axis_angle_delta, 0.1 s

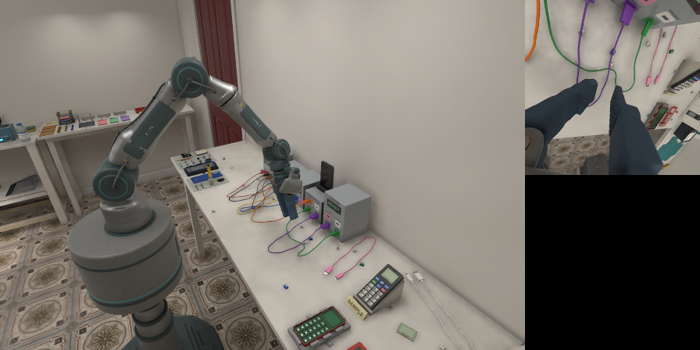R 555 -251 121, 2 -38 -92, 2 -92 38, 26. Base. Camera 40 -999 776, 42 78 -47, 87 -49 -5

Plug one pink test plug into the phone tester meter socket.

position: 0.1 -0.1 -0.1; rotation: 0.99 0.14 -0.03 0.1
base: 0.0 -5.8 0.0
